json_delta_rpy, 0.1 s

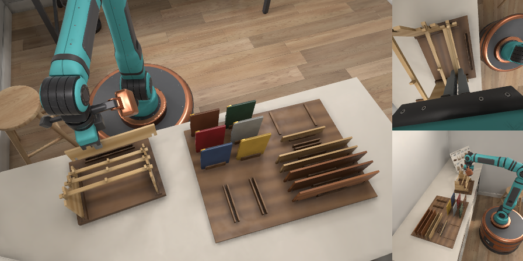R 517 -229 193, 0 1 -100, -99 14 0, 5. Base. Camera 998 -154 930, -45 23 -86, 47 88 -1

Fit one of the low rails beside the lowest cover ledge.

{"arm": {"position": {"x": -1.1, "y": -5.0, "z": -13.2}, "grip": 0.00}}
